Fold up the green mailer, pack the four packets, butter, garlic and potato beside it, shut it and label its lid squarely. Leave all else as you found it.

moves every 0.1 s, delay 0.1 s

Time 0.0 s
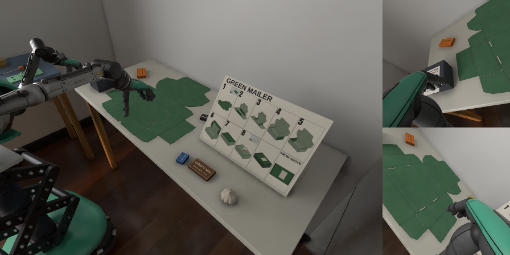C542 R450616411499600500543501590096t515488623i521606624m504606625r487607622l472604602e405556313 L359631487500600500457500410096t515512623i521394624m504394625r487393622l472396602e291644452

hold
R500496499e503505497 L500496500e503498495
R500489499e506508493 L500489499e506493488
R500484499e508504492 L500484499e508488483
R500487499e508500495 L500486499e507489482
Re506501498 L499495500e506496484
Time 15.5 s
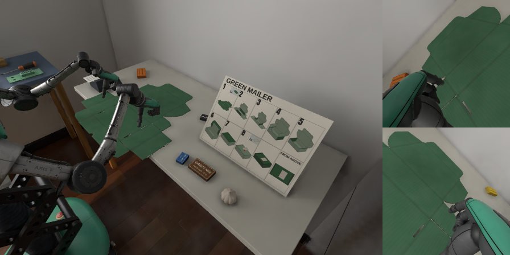C542 R450654439495600494548507588071t515488623i515605624m506543575r490540567l478539560e425631342 L402653487494600495413493450072t515512623i515394624m506457575r490460566l479461560e310635452

R488527517502479501500 L517527488499521498500
R494527510502484500500 L510527494499517498500
R500502499502492499500 L499502499501508498500
R503472489503500498500 L489472503503500497500
R504453483505502495500e511491482 L483454504505498495500
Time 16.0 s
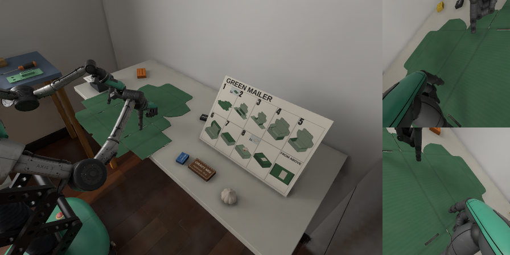C542 R448657443497600497527504596071t515488623i515605624m506543575r490540567l478539560e425631342 L406656484497600497404496471072t515512623i515394624m506457575r490460566l479461560e309636452

R503454481506501494500e511491480 L482454503505499494500
R502471488 L488471502503499496500
L495490501
R501500501
hold
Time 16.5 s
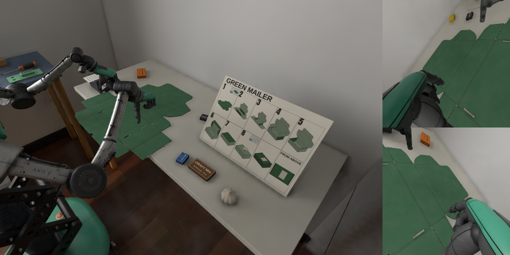C542 R449645438502600502528497596071t515488623i515605624m506543575r490540567l478539560e428628336 L401644485503600502405503470072t515512623i515394624m506457575r490460566l479461560e305635454

R501500498500502500500 L497500503500499501500
R510502487498510502500 L482502516498490502500
R521505477495519503500 L467505531497481504500
R527512474493523502500 L464513536498477507500
R527521476491523499500 L469521533501477510500
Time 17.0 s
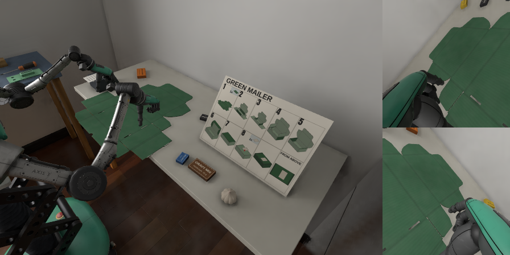C542 R456647430499600496549503587071t515488623i515605624m506543575r490540567l478539560e428628333 L390647496497600499414497449072t515512623i515394624m506457575r490460566l479461560e300635455

R526533479487522496500 L477532527505478513500
R523538483486520493500 L485537521507481514500
R514526491490512494500 L493526512506488510500
R505510497 L498510504
hold
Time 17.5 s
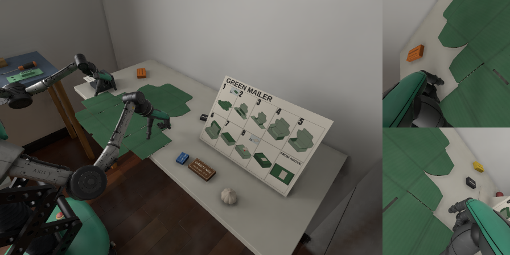C542 R466661423503598479571512569071t515488623i515605624m506543575r490540567l478539560e427629335 L382660505479598503432488428072t515512623i515394624m506457575r490460566l479461560e300635455

hold
hold
R500500500
R499504501 L502505499
R498512501 L505514498
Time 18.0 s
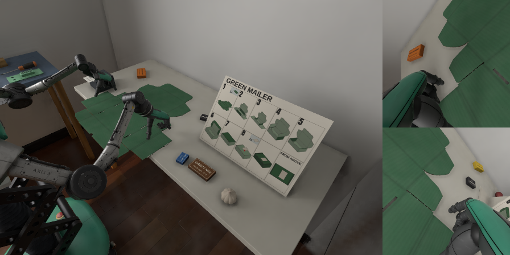C542 R466661423504598479571512570071t515488623i515605624m506543575r490540567l478539560e427629335 L382660505479598503432488428072t515512623i515394624m506457575r490460566l479461560e300635455

R497516503 L508518496
R496514506501500501500 L509515495499500499500
R495507508503500502500 L509508494498500498500
R495504506503500504500 L508506492496500497500
R496503505504500505500i502499501 L508505492494500496500
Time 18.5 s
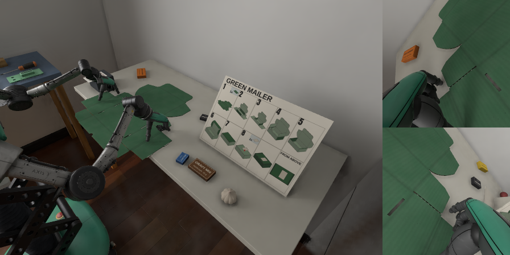C542 R464666425502598482571511570072t515488623i513607623m506543575r490540567l478539560e425631336 L386665502483598502432489427073t515512623i512392622m506457575r490460566l479461560e302637452

R496503505504500506500i503499501 L508505492494500496500i504503502
R496502504504500506500 L507504492493501496500i505503502
R496501503505500507500i504498501 L505502493492501495500i506504502
R496498503507499508500 L504500494491501494500
R497495502508498509500i506498502 L503497495490502493500i508505503
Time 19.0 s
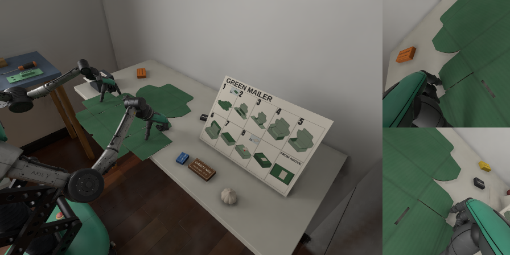C542 R462665427492599492571511570072t515488623i511606623m506543575r490540567l478539560e425633334 L389665500493599492432489427073t515512623i511392622m506457575r490460566l479461560e302638451

R498493501509498510500i507498502 L502494496490503492500
R497489501509498510500i509498502 L501490496490503491500i509505503
R495486503507498506500 L503487495i510504503
R492484505502497501500i511498502 L506485493499503499500
R490485508496497496500i511498502 L509484490504503503500i511503502
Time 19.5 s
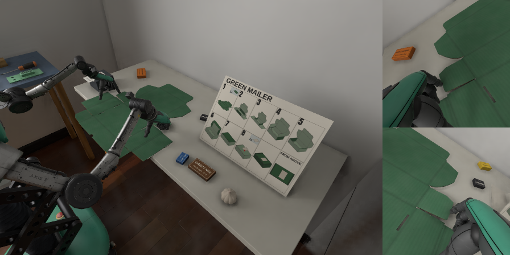C542 R462660427482598503570511570072t515488623i511606623m506543575r490540567l478539560e425633332 L389660500502598482431489428071t515512623i511396624m506457575r490460566l479461560e302638451

R488486511492497492500i512498502 L511485487508503507500i512502502
R486487513492497491500i512497502 L513487485509503508500i513502502
R484489514495497493500i513497502 L514490484506503505500i513501502
R486494512497496497500 L512494486503504503500i514502502
Ri513496502 L509501491i514502502
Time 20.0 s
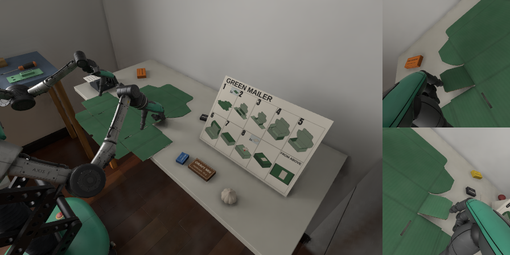C542 R458651431497600494572506569073t515488623i513608623m506543575r490540567l478539560e426630338 L393651495494600497433494426071t515512623i513395623m506457575r490460566l479461560e306636453

Li514503502
Ri499499500 Li498499500
Ri493502499 Li493497499
Ri493503499 Li493497499
R499498499500500500500i495502499 Li494498499
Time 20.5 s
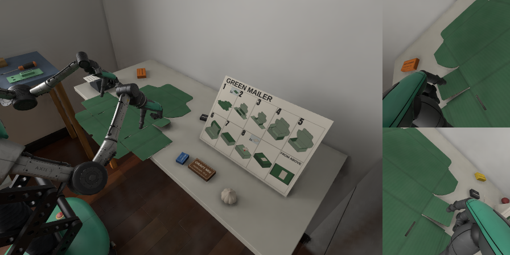C542 R456653432495600492570509571071t515488623i518605624m506543575r490540567l478539560e426630339 L394653494492600496431491428071t515512623i519395624m506457575r490460566l479461560e307636453

R499499499 L498499499
R499499499i498500500 L498498499
R499499498
L499499499
hold
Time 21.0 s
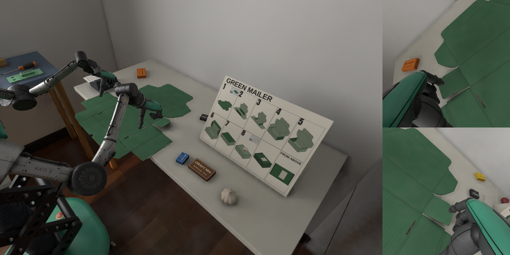C542 R456652431495600492570509571072t515488623i515606624m506543575r490540567l478539560e426630339 L394652494492600495431491429071t515512623i515395624m506457575r490460566l479461560e307636453

hold
R512500488504500506500 L487500513494500496500
R523502477508500512500 L474503526488500492500
R525510475511500514500 L471511527485500489500
R520519480512500514500e497505474 L478519520486500488500
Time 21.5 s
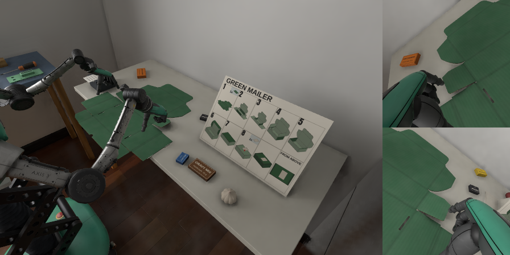C542 R463654425482598501568511572072t515488623i515606624m506543575r490540567l478539560e426631331 L386654501502598482429488430071t515512623i515395624m506457575r490460566l479461560e300637453

R512524488511500511500 L487524511489500489500
R504524497508500508500 L496524503492500492500
R496517504505500506500 L504517496495500495500
R491508508504500503500 L509508492497500497500
R489497510 L510497490499499498500
